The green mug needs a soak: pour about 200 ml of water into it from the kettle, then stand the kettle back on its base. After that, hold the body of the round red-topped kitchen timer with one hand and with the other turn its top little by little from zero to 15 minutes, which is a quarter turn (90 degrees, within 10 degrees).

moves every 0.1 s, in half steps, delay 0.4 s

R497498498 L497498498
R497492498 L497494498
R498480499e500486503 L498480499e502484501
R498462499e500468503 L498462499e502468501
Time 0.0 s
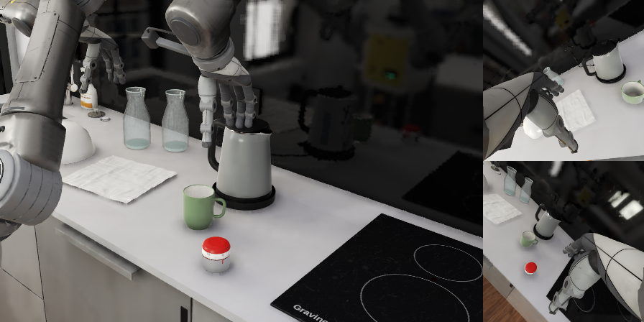C523 R491580462500600500542500591104t509490633i525612635m507613635r489613631e422523490 L419584546500600500458500409104t509510633i525388635m506387635r489387631e326545557

R497448498e500456503 L497446498e502456501
R495444497e498456503 L497444498e500456500
R497450498e499458504 L497450498e500456500
R498456499e502460504 L497456498e500458503
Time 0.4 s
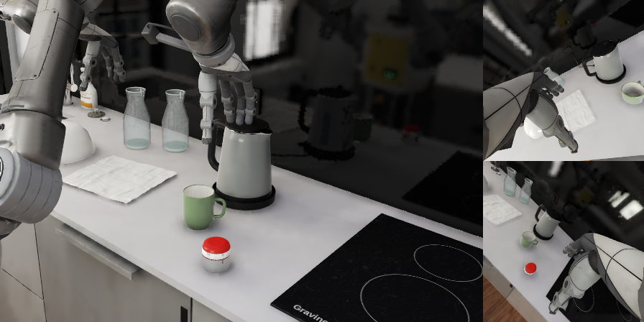C523 R492577462500600500542500591104t509490633i525612635m507613635r489613631e422522490 L420581546500600500458500409104t509510633i525388635m506387635r489387631e326544557

R498462499e504460505 L498462499e500462503
R498472499e503466507 L498472499e501468506
hold
hold
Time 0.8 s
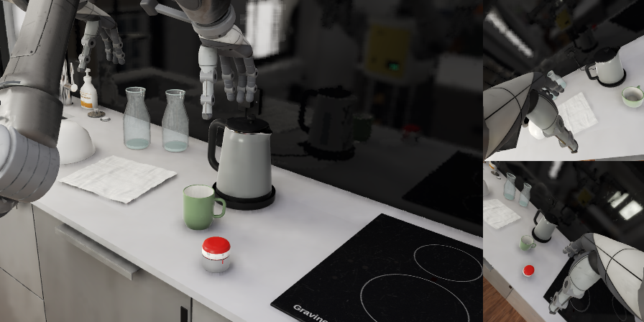C523 R491567462500600500542500591104t509490633i525612635m507613635r489613631e421512490 L419571546500600500458500409104t509510633i525388635m506387635r489387631e326535556

hold
hold
hold
L501502506499500494500
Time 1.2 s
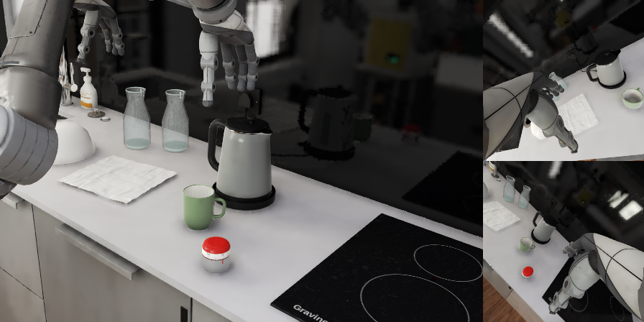C523 R492562462500600500542500591104t509490633i525612635m507613635r489613631e422505490 L419567546500600500459500409104t509510633i525388635m506387635r489387631e326528557

L504510515495500489500
L509522529491500481500
L514530539489500475500
L517538549485500470500
L520540551484500467500
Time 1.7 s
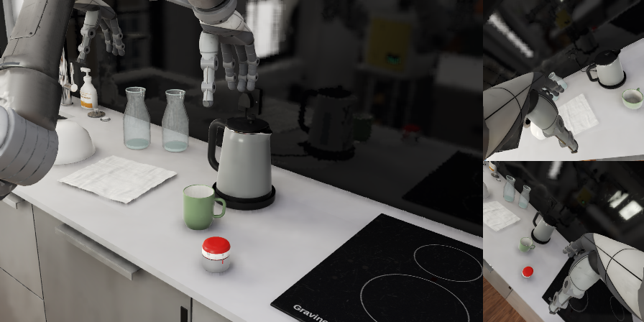C523 R492562462500600500542500591104t509490633i525612635m507613635r489613631e422505490 L420567546501600500458500409104t509510633i525388635m506387635r489387631e326528557

L520542551484500464500
L521542550484500464500
L520542551484500464500
R497498498 L522542552484500464500
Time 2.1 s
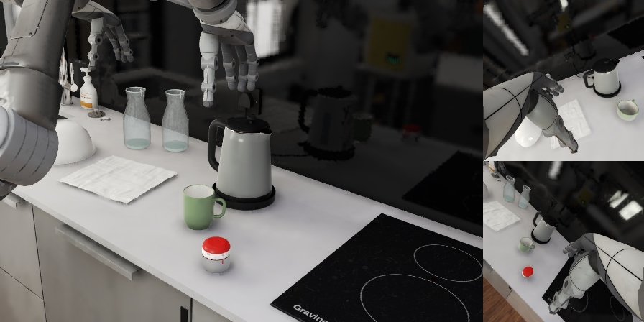C523 R492562462500600500542500591104t509490633i525612635m507613635r489613631e422505490 L424573554517598492458499409104t509510633i525388635m507387635r489387631e321538564

L522544552484500464500
L524546552484500464500e474590516
L524546552484500464500e477590511
L523544551486500465500e481598509
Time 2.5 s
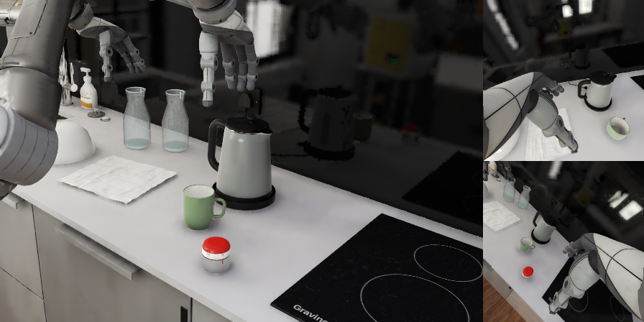C523 R491562462500600500542500591104t509490633i525612635m507613635r489613631e422505490 L430581564540590481458499409104t509510633i525388635m506387635r489387631e313555571

L523546551484500464500e489604505
L525544550484500464500e498606499
L527548551483500466500e505608493
L527544551484498464500e513600489
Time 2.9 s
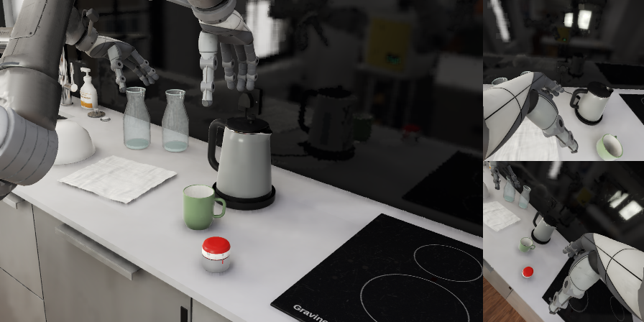C523 R491562462500600500542500591104t509490633i525612635m507613635r489613631e422505490 L436591576562573470457499410104t509510633i525388635m506387635r489387631e306578575

L525548550484498464500e513598485
L527546549484498464500e520598480
L527548549483500466500e529592477
L527548549484500464500e537584475
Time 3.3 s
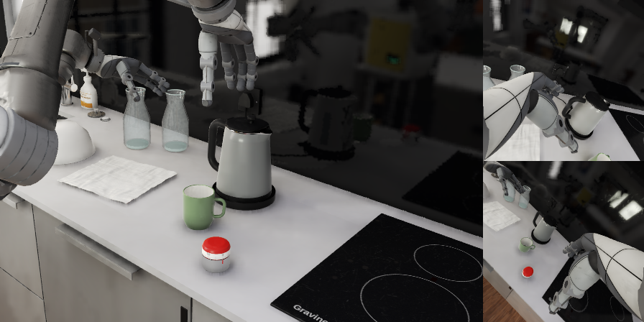C523 R491562462500600500542500591104t509490633i525612635m507613635r489613631e422505490 L442599587576552462456499410104t509510633i525388635m506387635r489387631e306598574

L528548550484498464500
L533552546484498467500
L548564529485498472500
L559572510489498477500
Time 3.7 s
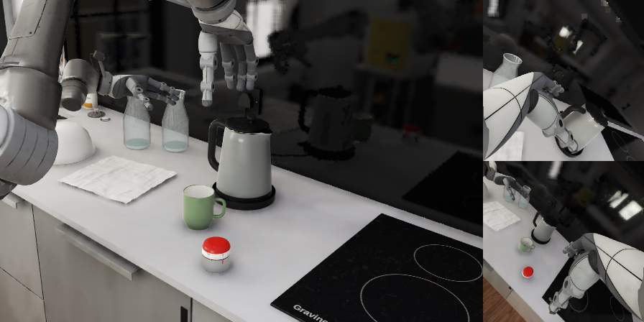C523 R491562462500600500542500591104t509490633i525612635m507613635r489613631e422505490 L448608597586528457456499410104t509510633i525388635m506387635r489387631e311615570

L561572490
L555562478498498496500
L542546476
L527528483
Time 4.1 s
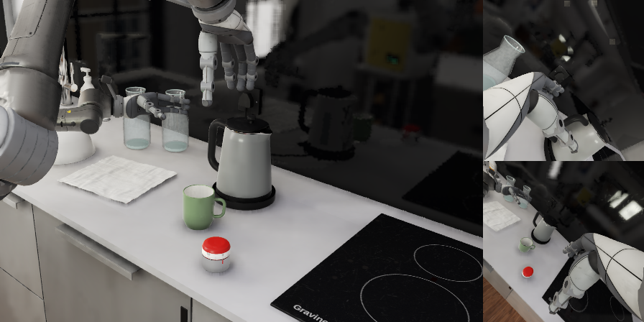C523 R491562462500600500542500591104t509490633i525612635m507613635r489613631e422505490 L457619605590504456456500410104t509510633i525388635m506387635r489387631e323625565

L514512490
hold
hold
hold
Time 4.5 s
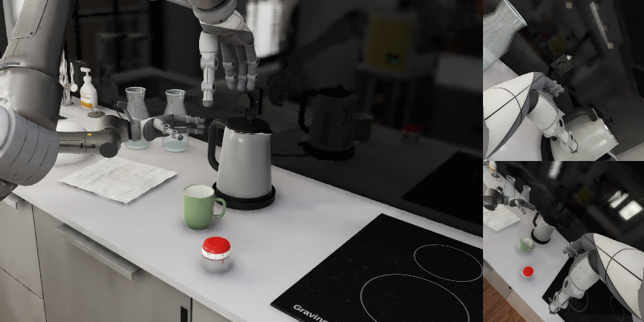C523 R492562462500600500542500591104t509490633i525612635m507613635r489613631e422505490 L467631602590500456456500410104t509510633i525388635m506387635r489387631e333631560

hold
hold
L496494495
L495494494
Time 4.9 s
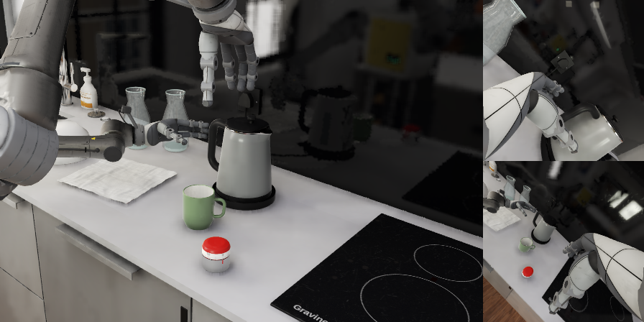C523 R491562462500600500542500591104t509490633i525612635m507613635r489613631e422505490 L468632601590500457457500410104t509510633i525388635m506387635r489387631e334631559

hold
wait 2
L510498490
L521498481
L538498468
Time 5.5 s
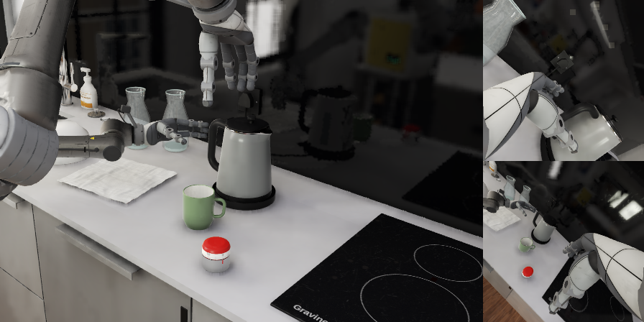C523 R491562462500600500542500591104t509490633i525612635m507613635r489613631e422505490 L468632601590500457457500410104t509510633i525388635m506387635r489387631e333632559

L547498462501498498500
L550496462
L544498465500498500500
L541498470
L539498474
